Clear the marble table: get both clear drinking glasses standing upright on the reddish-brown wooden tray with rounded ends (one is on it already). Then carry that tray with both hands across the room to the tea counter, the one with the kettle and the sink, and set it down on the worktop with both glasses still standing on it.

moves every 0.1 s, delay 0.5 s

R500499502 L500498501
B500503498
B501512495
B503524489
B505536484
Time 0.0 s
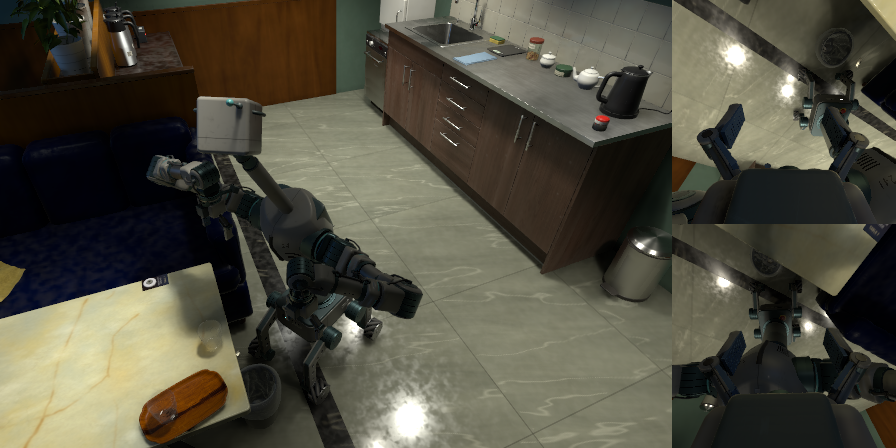C540 R405728517500600499421500561096e351703569 L478751439501600500421501562096e548733451

L505502497 B506545479
B508553475
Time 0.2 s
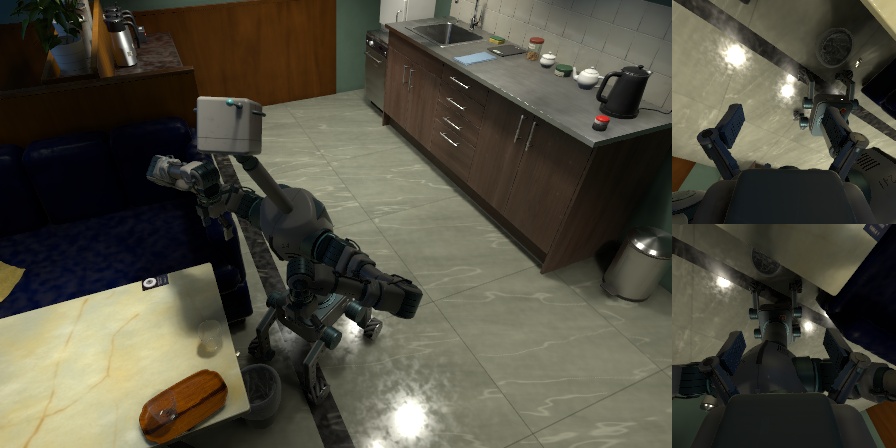C540 R405728517500600500421500561096e351703569 L478751439501600500421501562096e548733451

B509559473
B509562471
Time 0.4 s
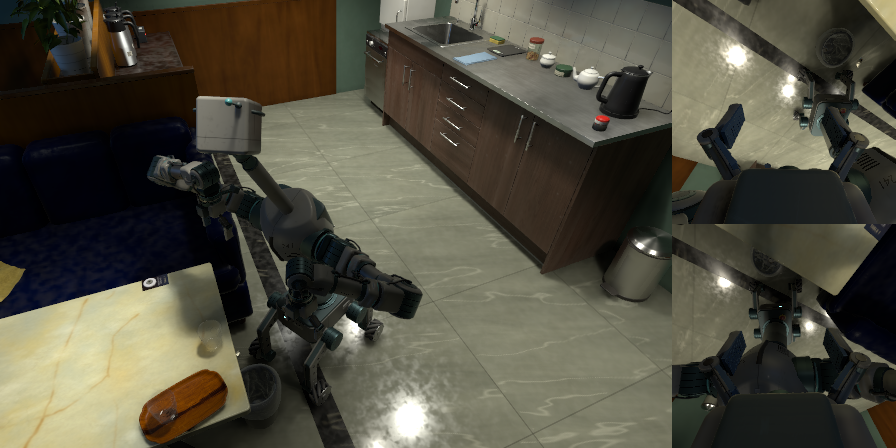C540 R406729517500600499421501562096e353703568 L478750438501600499422501563096e549733449

B509564470
B509563470
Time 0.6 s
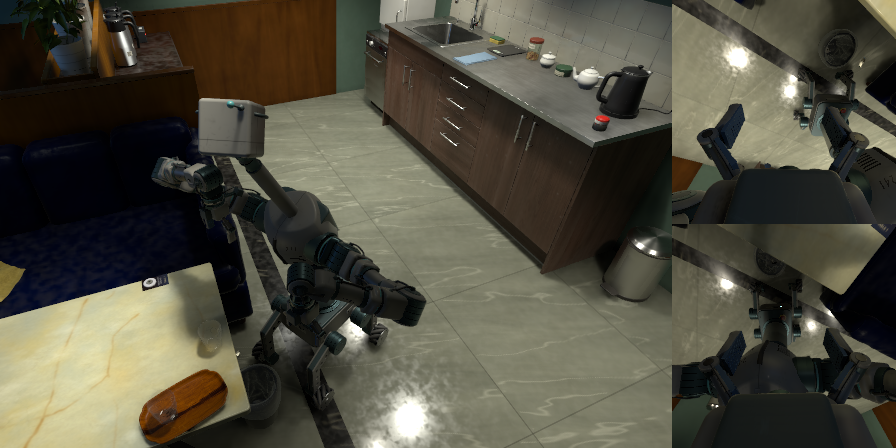C540 R408729514500600499423501563096e358703566 L479750434501600499423501564096e551733443

B509560472
B508555475
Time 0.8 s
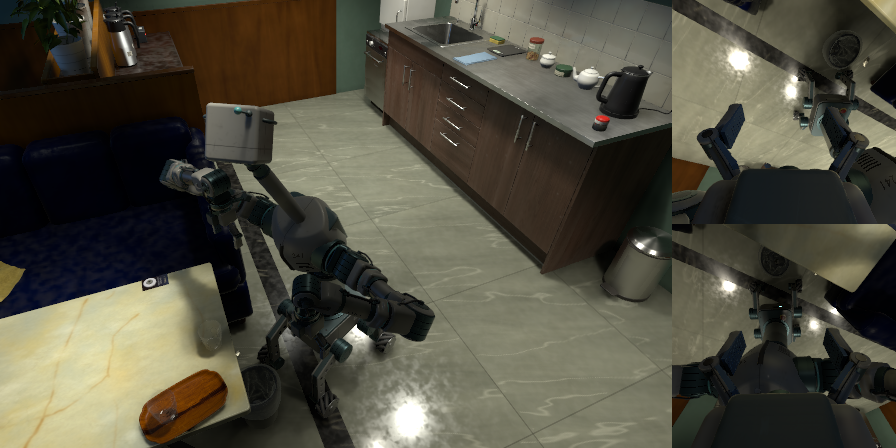C540 R417728506500600499426500567096e366703561 L484751422501600500426501568096e554734432

B507548477
B505539482
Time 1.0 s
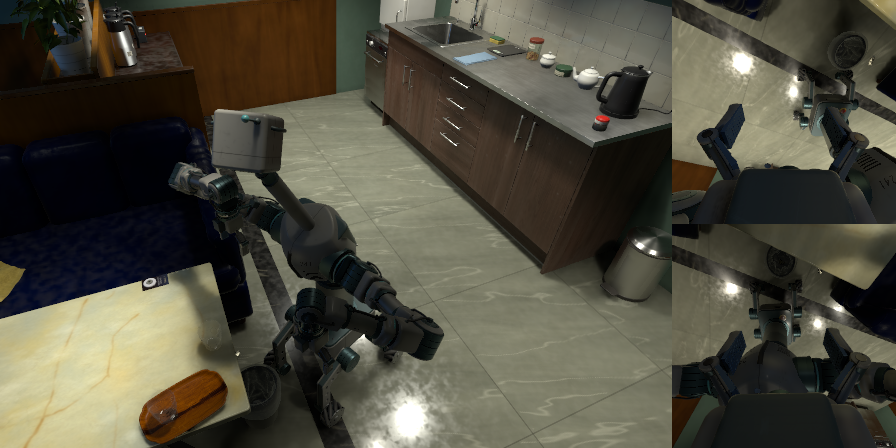C540 R424728498500600500429500570096e375703556 L486751412501600500430500571096e557734418

B504529487
B502517492
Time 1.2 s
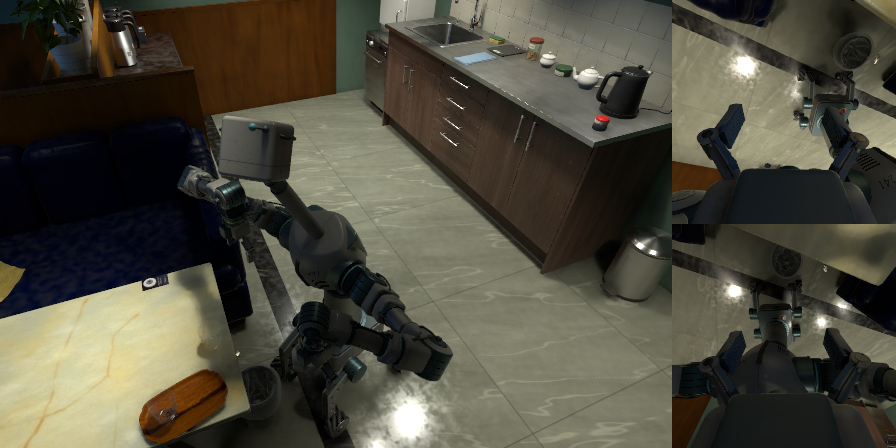C540 R430728491500600500432500573096e383703552 L489751401500600500433500574096e559733405

hold
hold
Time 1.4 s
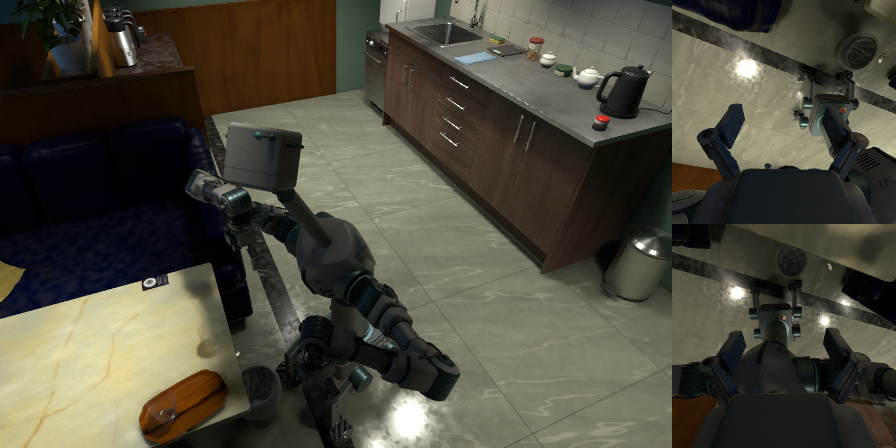C540 R434728485500600500434500575096e391703546 L490751394500600500435500576096e561733393

hold
hold
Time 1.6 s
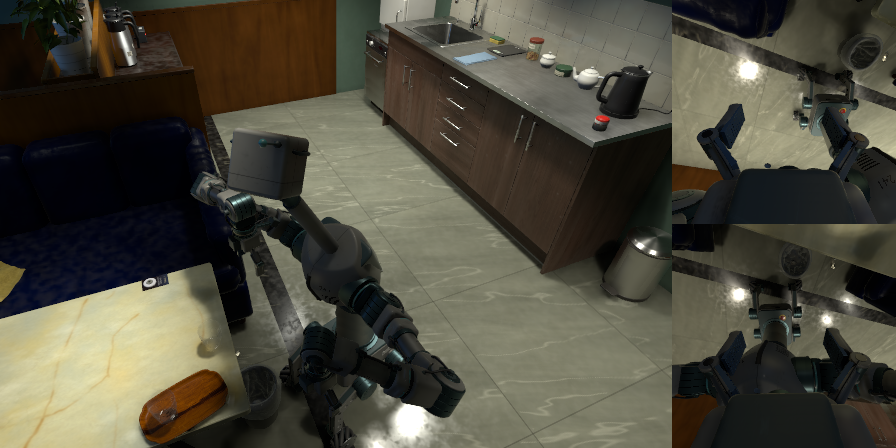C540 R438728479499600500437500577096e396703543 L491751386500600500438500578096e561733384

hold
hold
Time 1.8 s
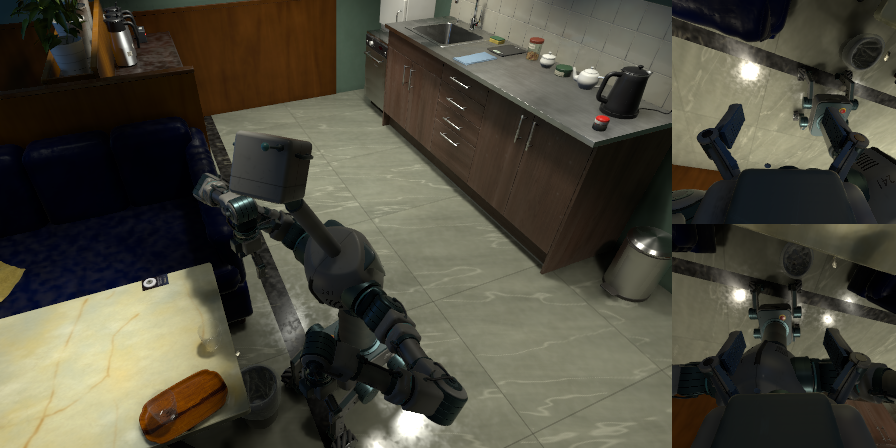C540 R439728477499600500438500578096e398704542 L491752384500600500438500579096e561733380

hold
hold
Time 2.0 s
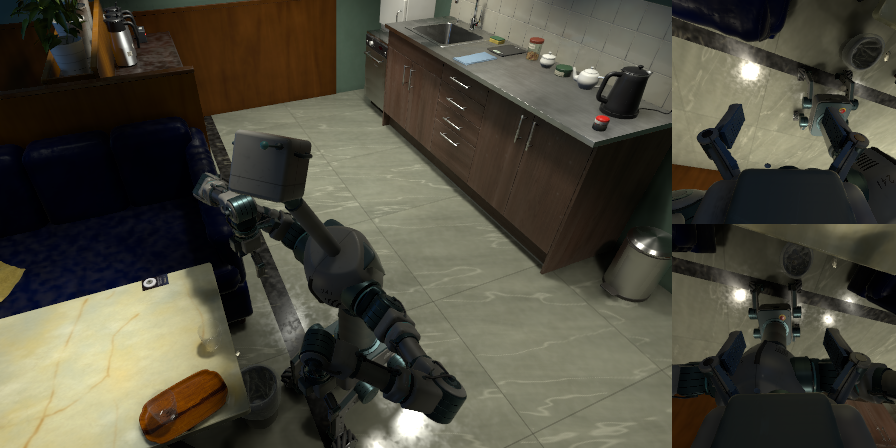C540 R438728479500600499437500578096e398704542 L491751385501600500438501579096e561732380

hold
R496503500499499501500
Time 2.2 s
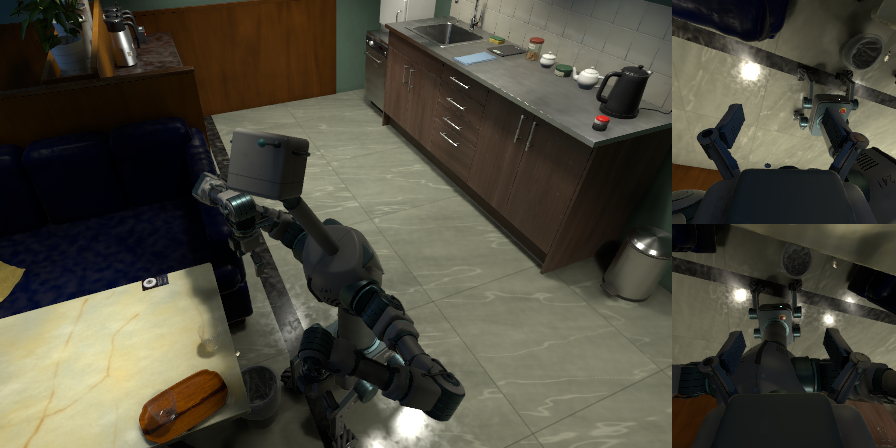C540 R438728479500600499438500578096e398704542 L491751386501600499438501579096e561733380

R491509498498498502500
R484519495497497503500
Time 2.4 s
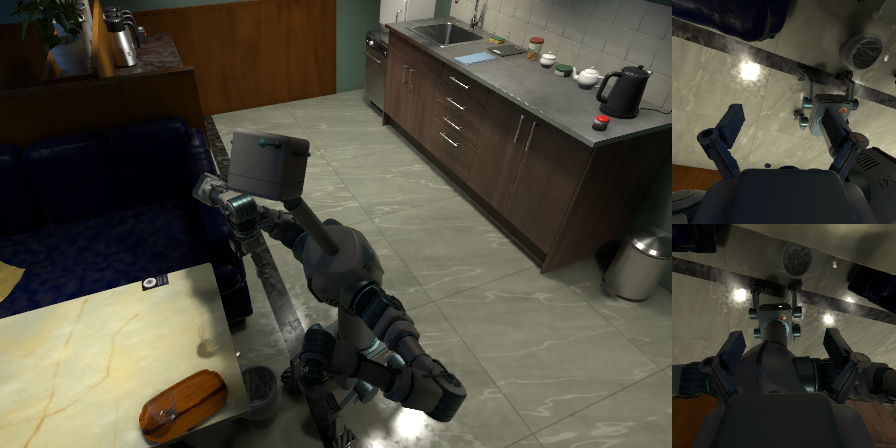C540 R439728478500600500437500578096e399703541 L491751385501600500438501579096e562733380

R477527491495495504500
R472532489494494505500
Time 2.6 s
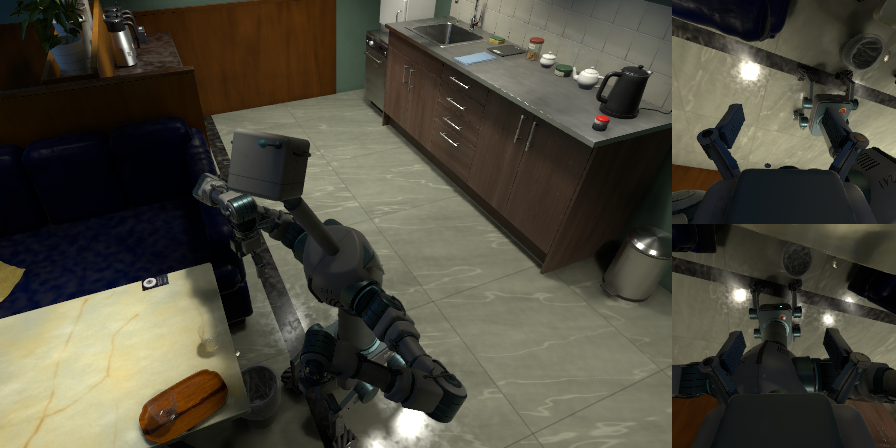C540 R439728478500600500437500578096e399703541 L491751385500600500438500579096e562733380

R470535488494493506500
R469536488494493506500e485524506
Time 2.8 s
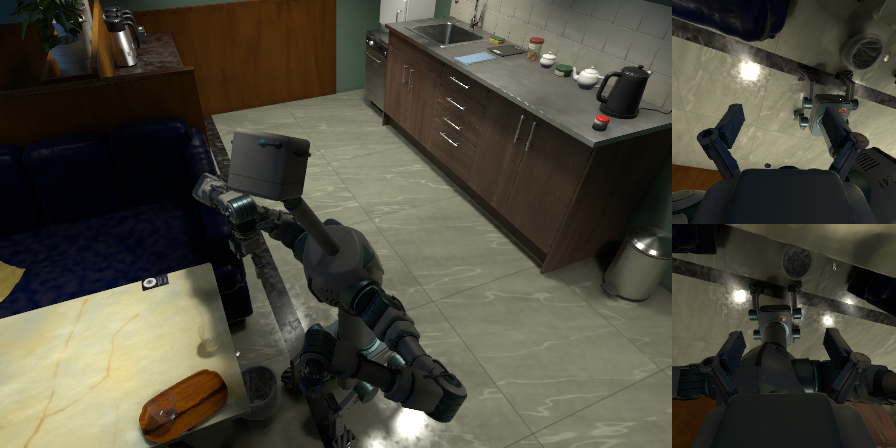C540 R438730477499600499437500577096e398704541 L491751385500600500438500579096e562733380

R469537488493493506500
R469536488493493507500
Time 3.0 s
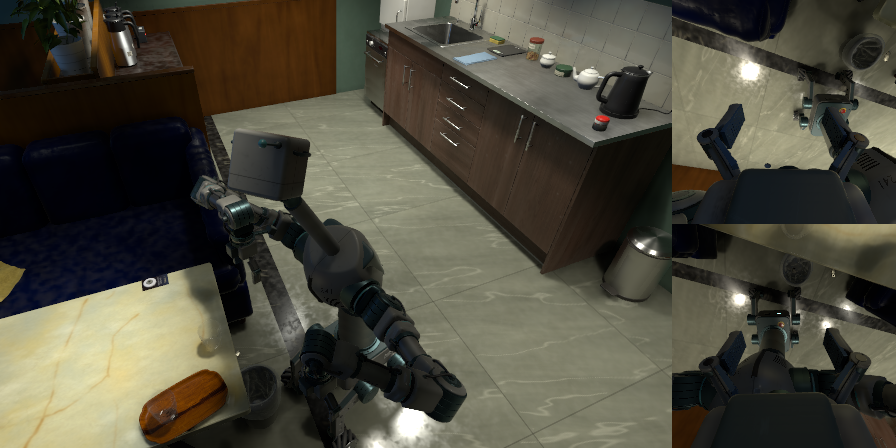C540 R434735476496600496435500576096e396706541 L491751385500600500438500579096e562733380

R469536488493493507500
R471534489494494506500
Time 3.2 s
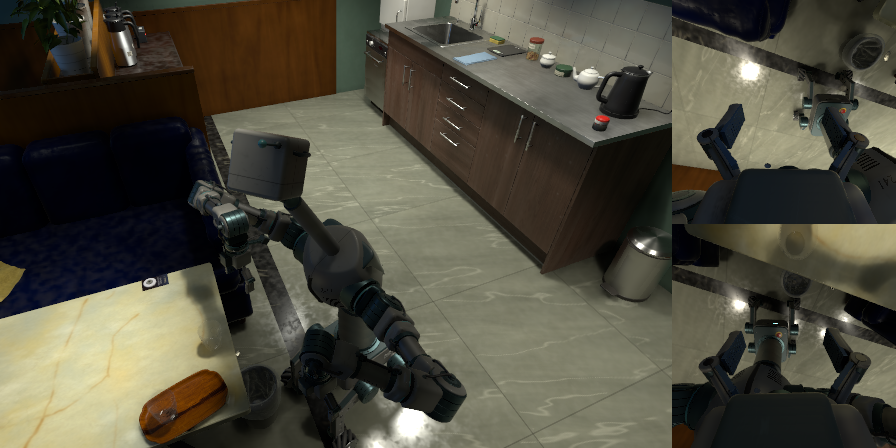C540 R427742473493599492431501572096e392711542 L491751385501600500438500579096e562733380

R474530490494495505500
R482520493495496504500
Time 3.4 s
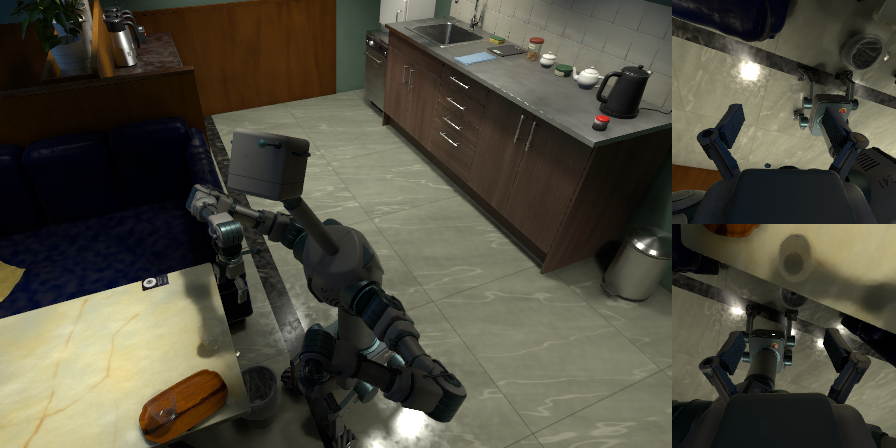C540 R420751469489599487427501568096e389716544 L491751385500600500438500579096e562733380

R489512496497497503500
R495504499
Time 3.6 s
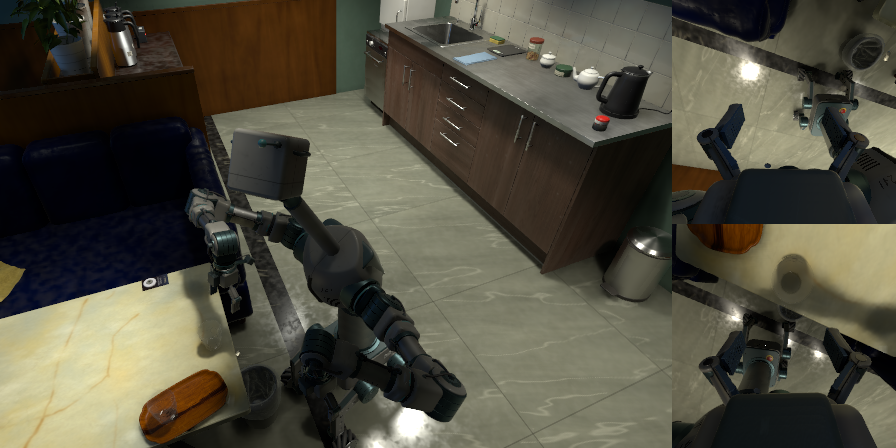C540 R413759466485597481424501564096e386722546 L491751385500600500438500579096e562733380

hold
hold
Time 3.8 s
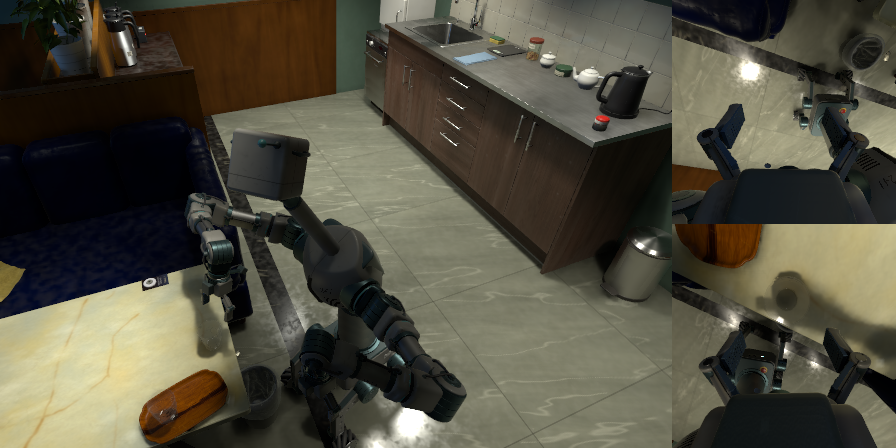C540 R407766464482596477421500561096e384728547 L491751385501600500438500579096e562733380

hold
R500499501
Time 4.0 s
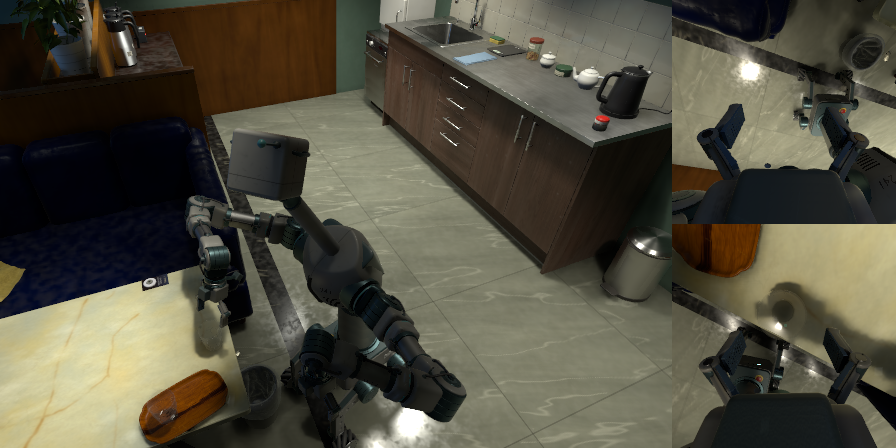C540 R403771462481594473419500559096e382732549 L491751385501600500438500579096e562733380

hold
R501498502
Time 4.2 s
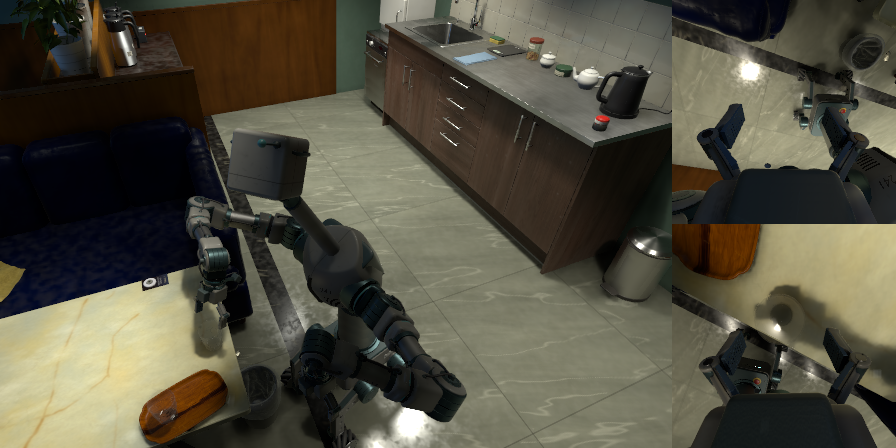C540 R403771462480594473419500558096e382733549 L491751385501600500438500579096e562733380

hold
hold
R500498501
Re501497500
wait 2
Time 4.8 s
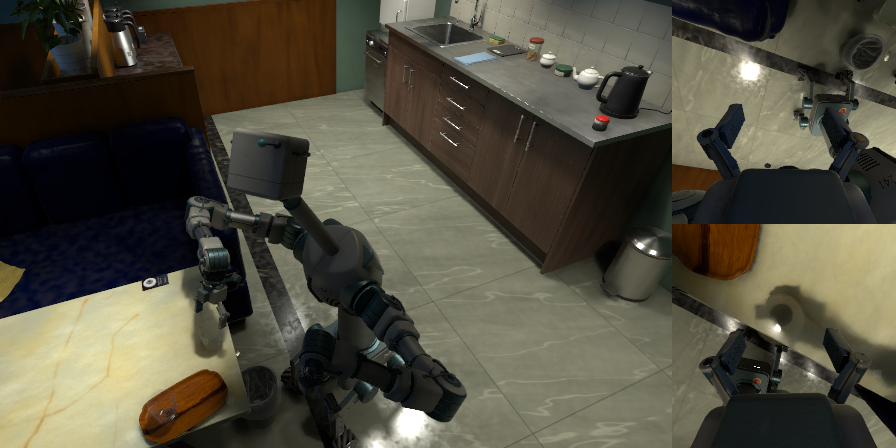C540 R403772462480594473419500558096e382733549 L491751385501600500438500579096e562733380

R499502497
R497507492
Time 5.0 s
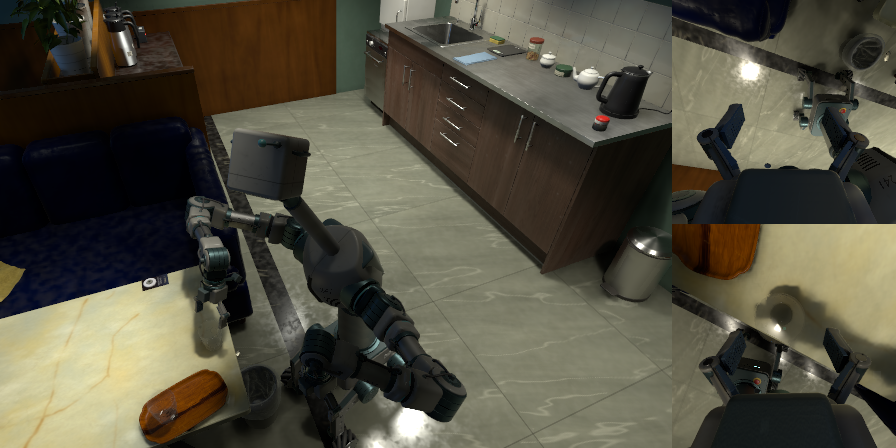C540 R403771462480594473419500558096e382733549 L491751385501600500438500579096e562733380

R496513488
R496518488499500500500
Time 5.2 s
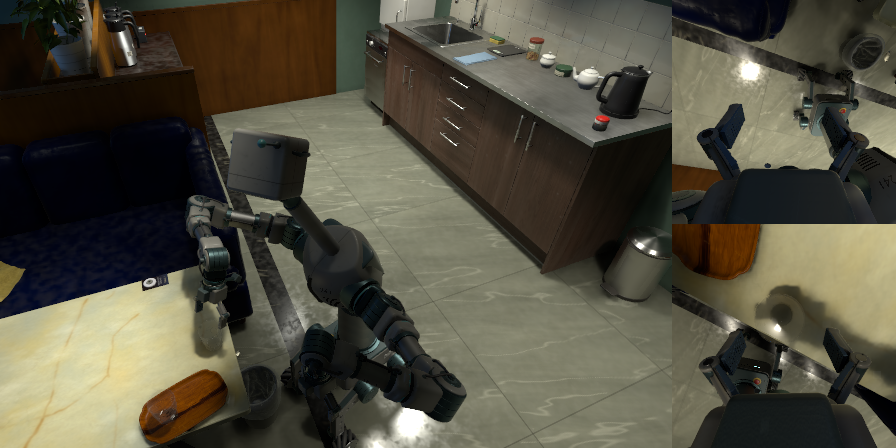C540 R403771462480594473419500558096e382732549 L491751385501600500438500579096e562733380

R498523493
R499524498
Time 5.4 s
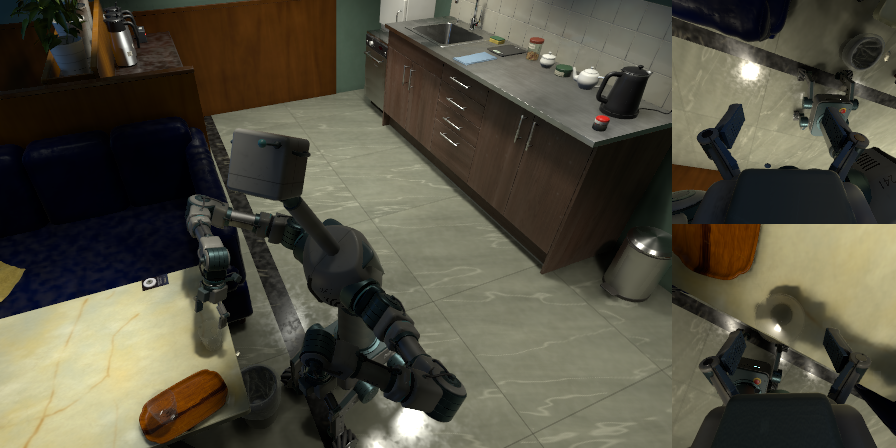C540 R403771461480594472419500558096e382732550 L491751385501600500438500579096e562733380

R499519500
R500513501
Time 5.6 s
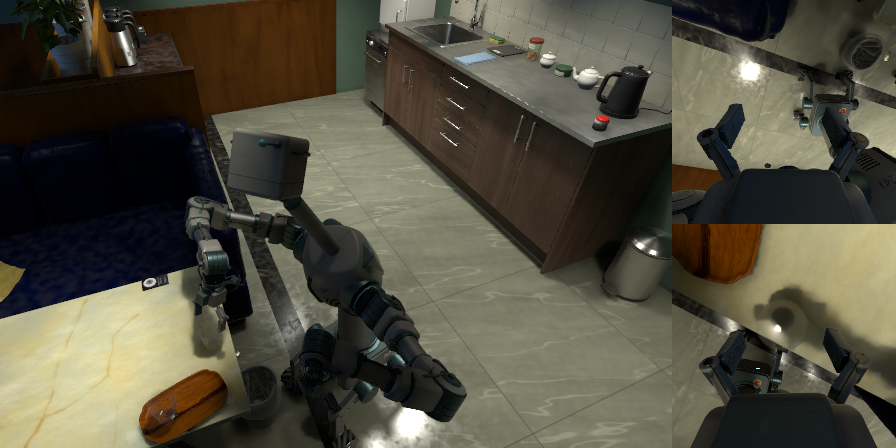C540 R402773460480594473419500558096e382732548 L491751385501600500438500579096e562733380

R501505501
R500500501
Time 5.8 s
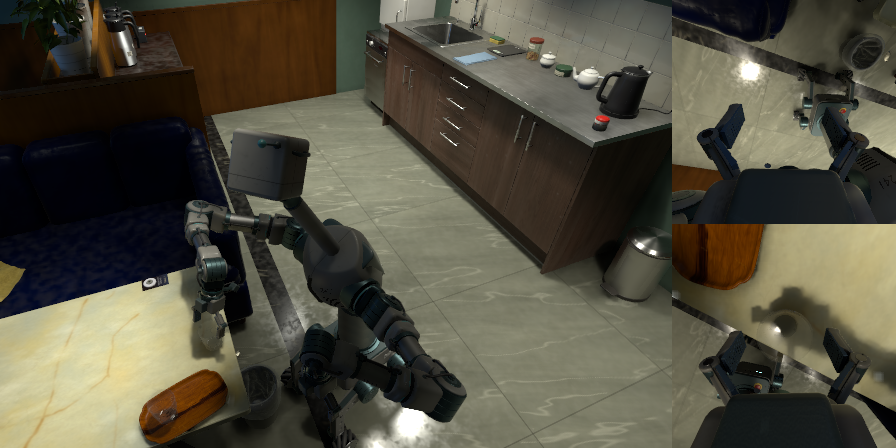C540 R401778456480594472419500558096e381734545 L491751385501600500438500579096e562733380

hold
R500499501500500500460
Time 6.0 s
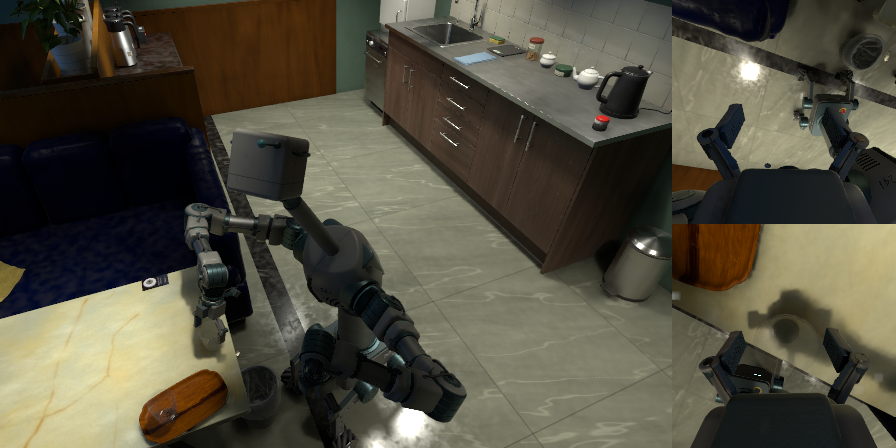C540 R401784456480594472419500558096e381737545 L491751385501600500438500579096e562733380

R500499501500500500460
R500499501500500500460
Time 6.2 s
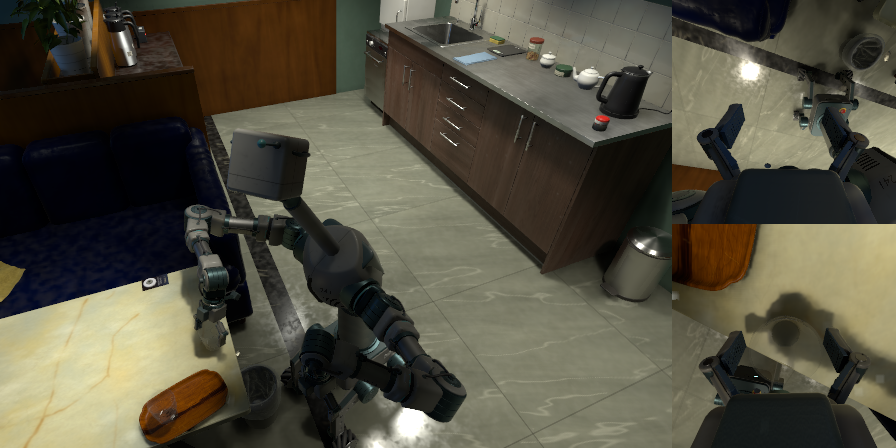C540 R401786456480594472419500558096e380739545 L491751385501600500438500579096e562733380

R501499501500500500460
R501499501500500500460
R501498501500500500490
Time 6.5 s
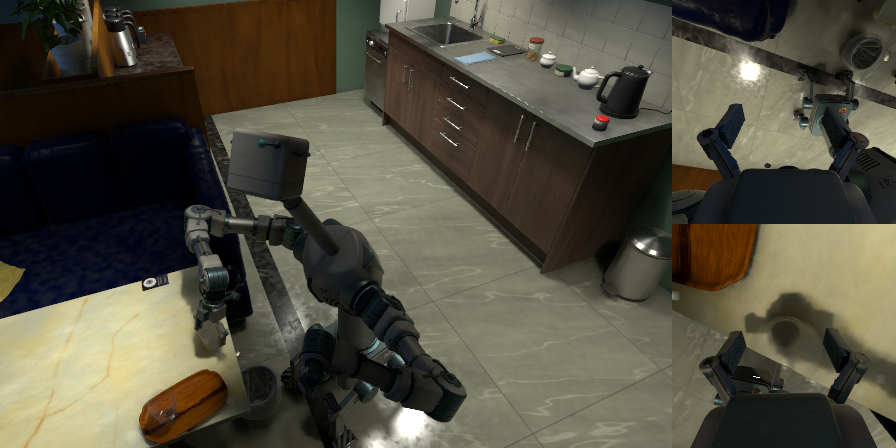C540 R401786456480594472419500558096e380739545 L491751385501600500438500579096e562733380

R500498502499500500490
R500498502499500500490
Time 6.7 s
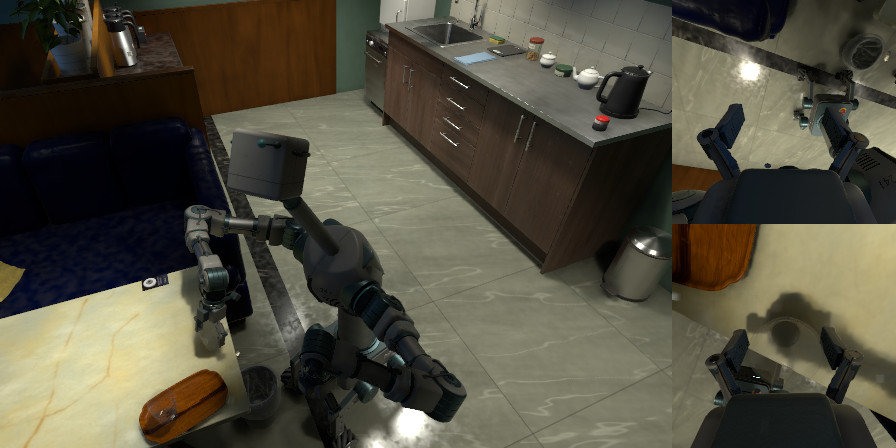C540 R400787456480594472419500558082e380740545 L491751385501600500438500579096e562733380

hold
hold
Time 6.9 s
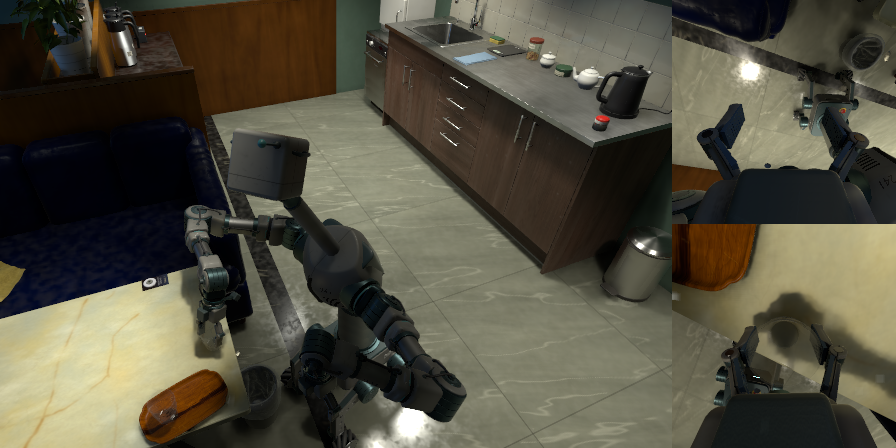C540 R401787455480594472419500558068e380740545 L491751385501600500438500579096e562733380

hold
hold
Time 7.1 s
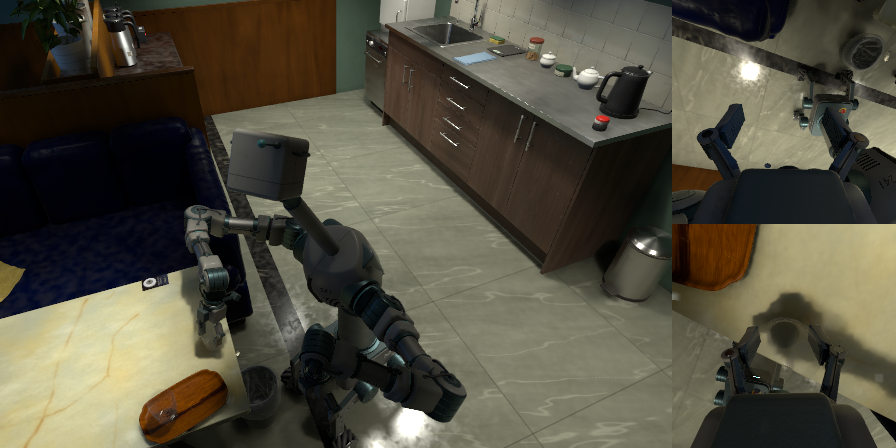C540 R401787455480594472419500558067e380740544 L491751385501600500438500579096e562733380

hold
R501497501
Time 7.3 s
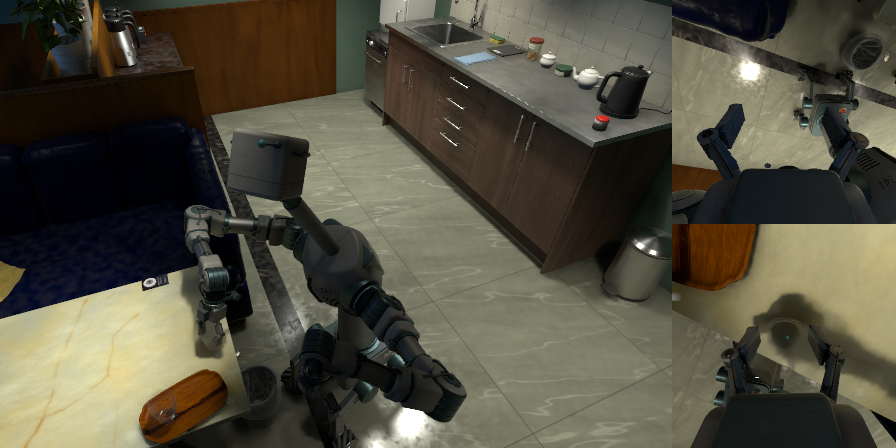C540 R401787456480594472419501558067e380740545 L491751385501600500438500579096e562733380

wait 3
R500496500 L494500501501500501497
R500492499 L485503500502500502489
R500486497 L473506499504500503500
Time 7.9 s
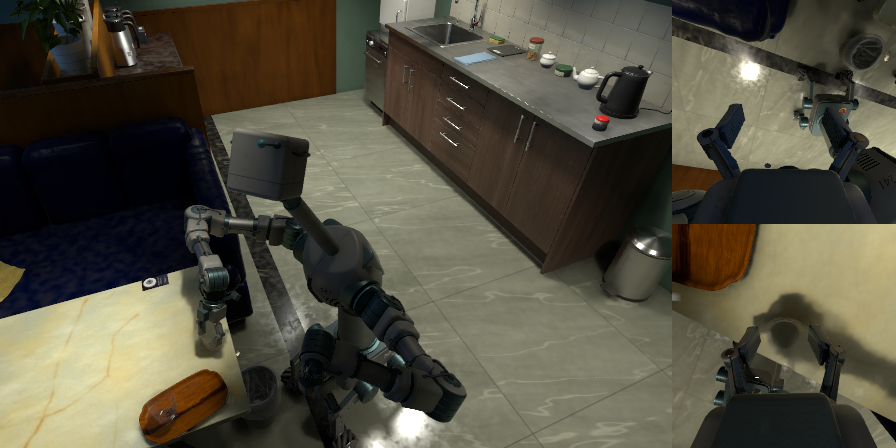C540 R401787456480594472419501558067e380740545 L491751385501600500438500579096e562733380

R500482494 L463509499505500505488
R501481489e504488487 L456511499506500506500
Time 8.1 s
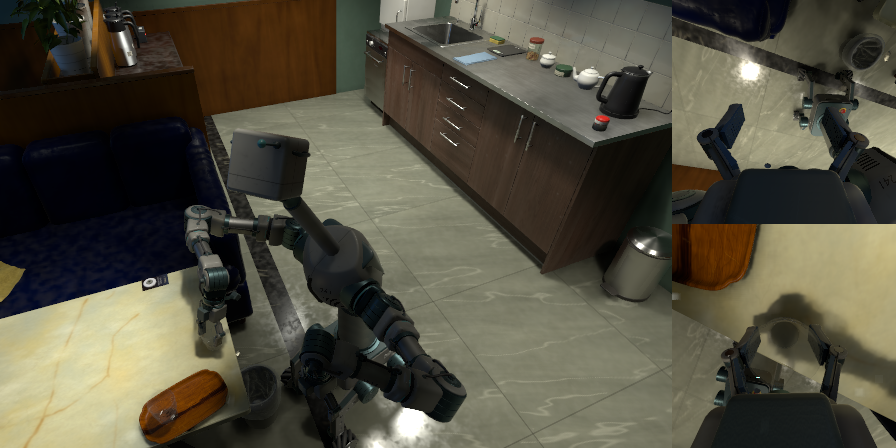C540 R401787456480594472419501558067e380740545 L491751385501600500438500579096e562733380

R501482484500499501500e505489481 L452512498507500506488
R501487476e505495474 L452512498507500506500e468498496
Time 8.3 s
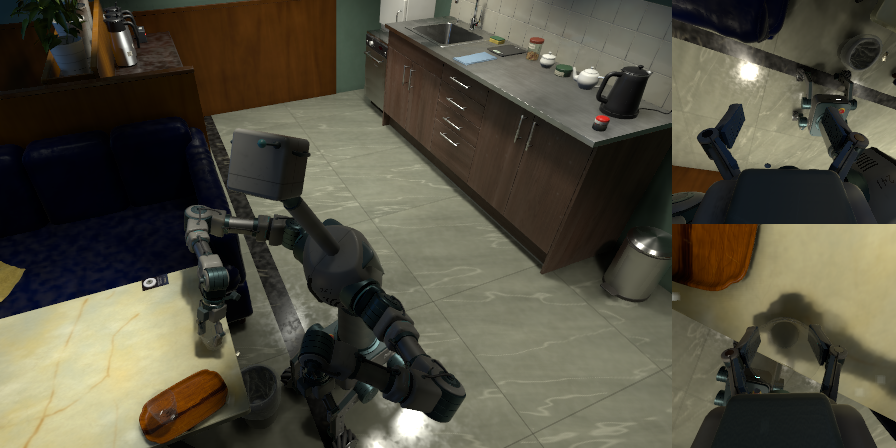C540 R401786455480594472419501558067e380740545 L489752385499600501438499579093e562733380

R501492468500498500500e506499468 L452513498507500507489e469500497
R502495462e508500462 L452512499507500508500
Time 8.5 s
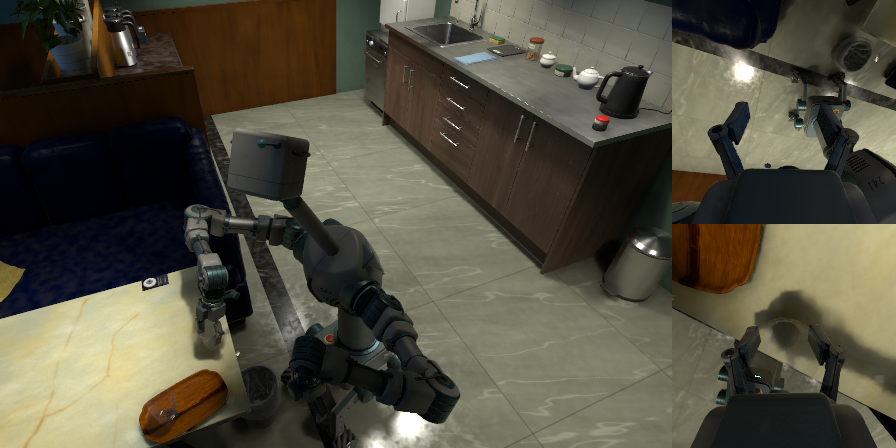C540 R401783454480594472419501558067e381738544 L482754384497600505438495579083e558733379

R502498460499498501500e509502463 L452512498507500507489
R501498459499497501500e511503463 L451512498506500507500
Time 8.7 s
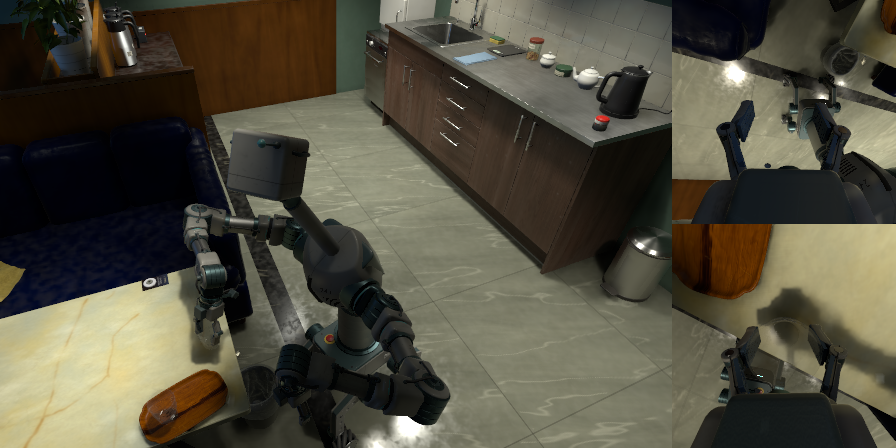C540 R401780452481594472419501558067e381736542 L475756384494599508439490578075e552732378

R501498461e513503463 L452511499506499507489
R502500465499498501500e513505466 L453512499507499507500
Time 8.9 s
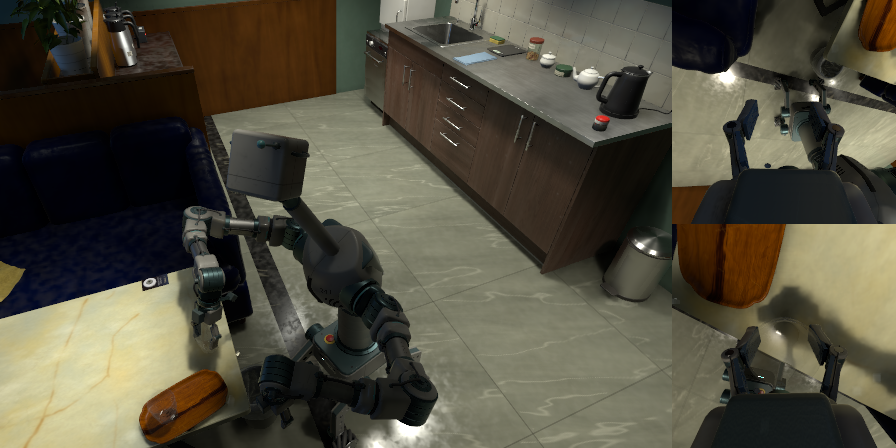C540 R401777445480594472418500557067e382734537 L462759383490598516439481577064e545732377

R501505469e512507470 L452513498507500507490
R501506476499499500500 L454511498506500507500
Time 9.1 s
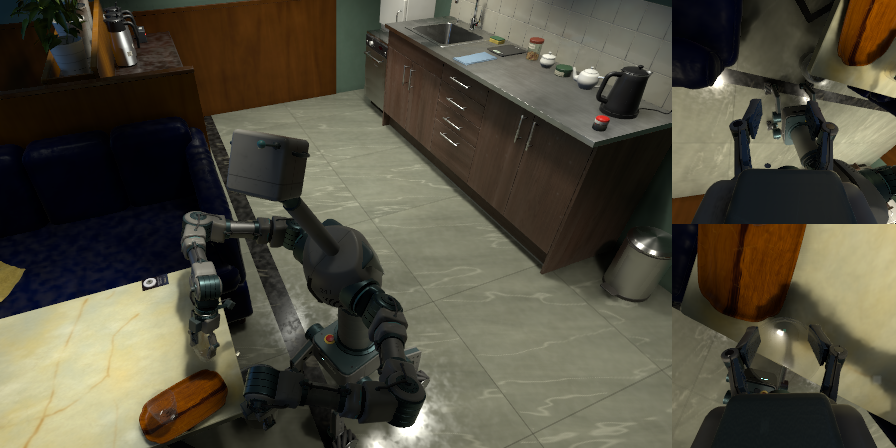C540 R402777436481594472417500556067e384734529 L451763382485597521441474576054e539732376

R501506484 L458509500506499506496
R500504491 L469506501504499505500
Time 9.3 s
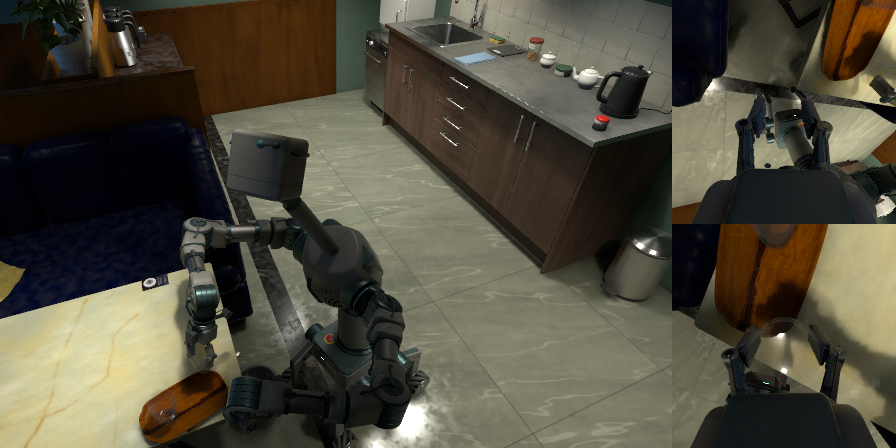C540 R402776427482594472416500554067e387734521 L440765382481595526442468575045e531733376

R500502496 L481503501502500504500
R501500499 L492500501
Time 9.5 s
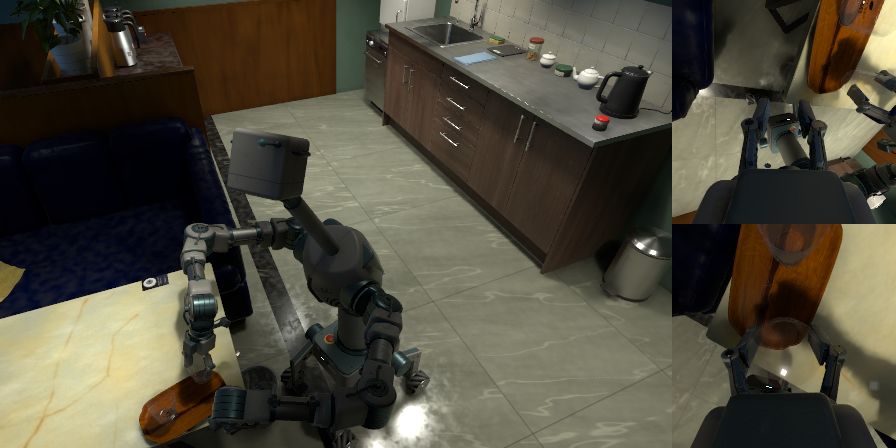C540 R402777419482594472415499553067e390734513 L430768381477592532443461572036e523734376

L498499501
hold
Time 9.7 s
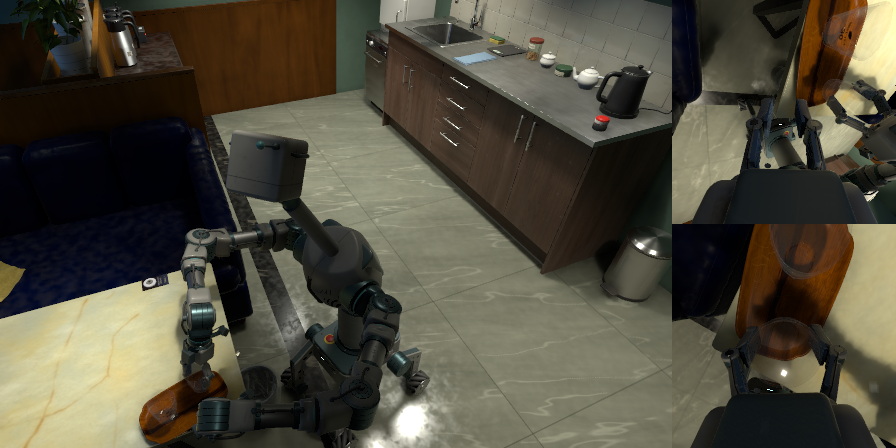C540 R402779414482594472415500553067e392735508 L420771380473589536445455570027e514737378

hold
hold
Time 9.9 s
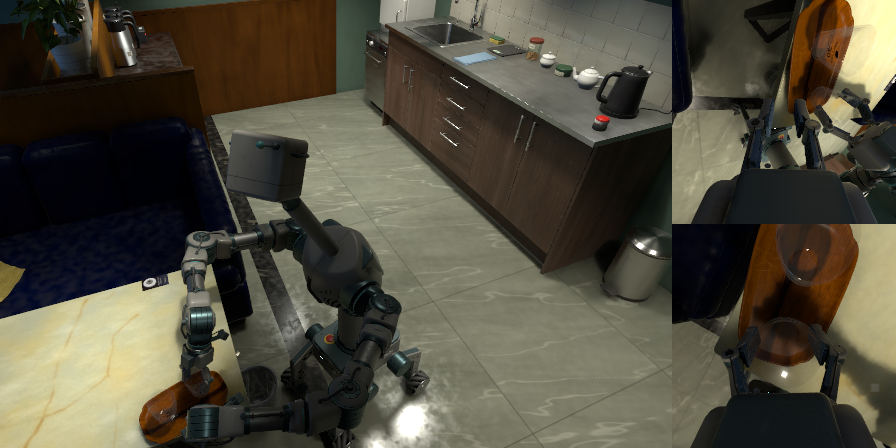C540 R402781412482594471415500553067e393736506 L414773380471587539446451569026e508739379

L501497502
L501496503
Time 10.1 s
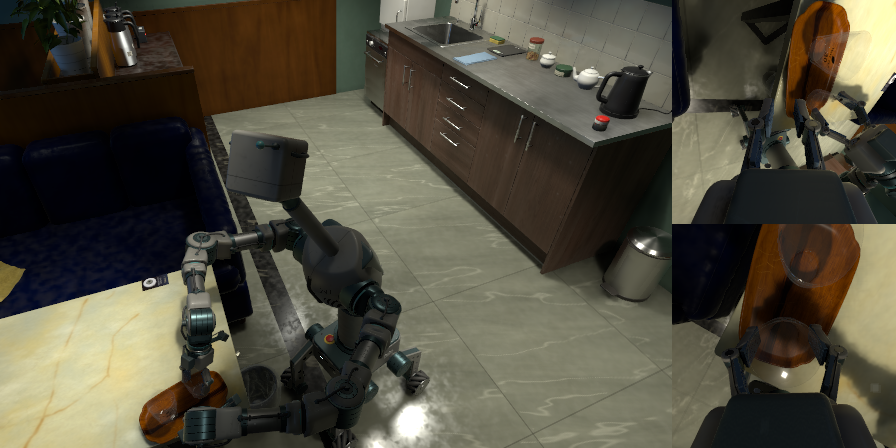C540 R402781412482594471415500553067e393736506 L413773380470587539447450568026e506740379

L501496503
L501497502
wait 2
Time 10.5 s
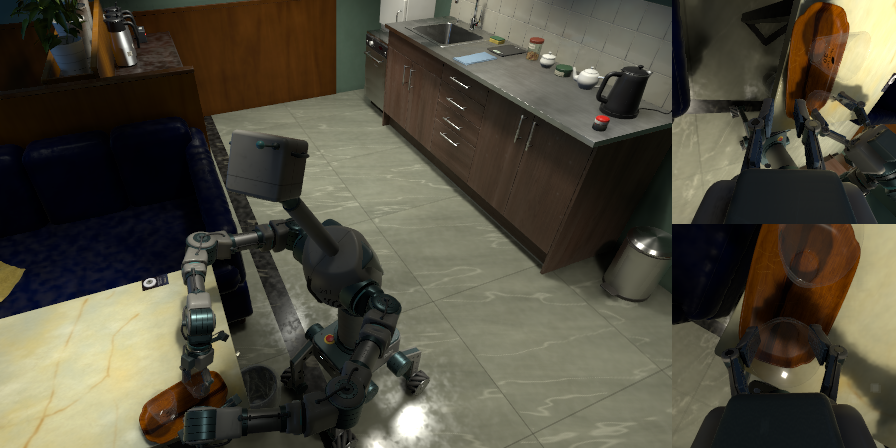C540 R402781412482594471415500553067e393736506 L413773380469587539447450568026e506740379

R501502501
R501507500
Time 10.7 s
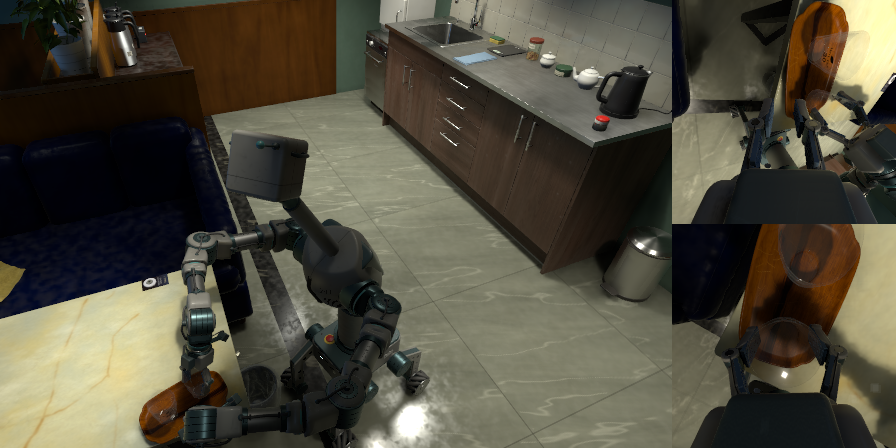C540 R402781412482594471415500553067e393736506 L413773380469587539447450569026e506740379

R501510500
R501508500500500500520
R500504500
